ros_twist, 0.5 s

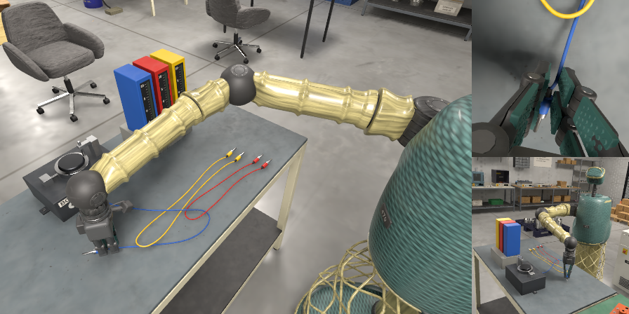R 901 49 40, 4 1 -100, -38 93 -1, 13. Camera 551 473 804, 3 -73 -68, -100 -7 4

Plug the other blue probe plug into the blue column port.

twist: {linear: {x: -0.069, y: -0.197, z: 0.083}, angular: {x: 0.00, y: 0.00, z: -0.52}}
gripper: {position: 0.000}
